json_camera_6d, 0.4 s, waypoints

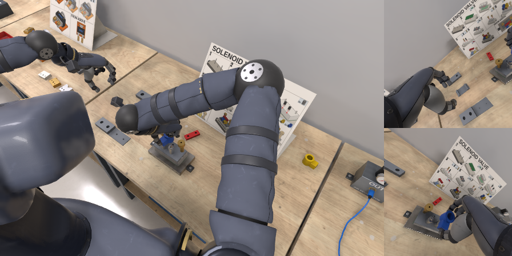R -83 29 796, 2 61 80, 71 -57 42, 29, tips 15 16 124, 16 75 125, 6 45 62, -10 43 56, -22 42 51. L -296 -146 813, 3 61 79, -69 59 -42, 38, tips 16 -20 124, 24 -73 125, 6 -74 125, -10 -40 66, -21 -39 60. Base. Camera 799, -3 -61 -79
{"right": {"position": [-0.083, 0.029, 0.796], "rotation": [-0.707, -0.556, 0.437, 0.707, -0.569, 0.419], "gripper": 0.029, "thumb": [0.015, 0.016, 0.124], "index": [0.016, 0.075, 0.125], "middle": [0.006, 0.045, 0.062], "ring": [-0.010, 0.043, 0.056], "little": [-0.022, 0.042, 0.051]}, "left": {"position": [-0.296, -0.146, 0.813], "rotation": [0.723, 0.534, -0.438, -0.690, 0.586, -0.425], "gripper": 0.038, "thumb": [0.016, -0.020, 0.124], "index": [0.024, -0.073, 0.125], "middle": [0.006, -0.074, 0.125], "ring": [-0.010, -0.040, 0.066], "little": [-0.021, -0.039, 0.060]}, "base": [0.000, 0.000, 0.000]}

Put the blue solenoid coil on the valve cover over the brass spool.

{"right": {"position": [-0.106, 0.029, 0.815], "rotation": [-0.815, -0.458, 0.356, 0.580, -0.653, 0.488], "gripper": 0.014, "thumb": [0.016, 0.034, 0.121], "index": [0.017, 0.059, 0.122], "middle": [0.006, 0.045, 0.062], "ring": [-0.010, 0.043, 0.056], "little": [-0.022, 0.042, 0.050]}, "left": {"position": [-0.296, -0.147, 0.813], "rotation": [0.723, 0.534, -0.438, -0.690, 0.586, -0.425], "gripper": 0.039, "thumb": [0.016, -0.020, 0.124], "index": [0.024, -0.073, 0.125], "middle": [0.006, -0.074, 0.124], "ring": [-0.010, -0.040, 0.065], "little": [-0.021, -0.039, 0.059]}, "base": [0.000, 0.000, -0.001]}
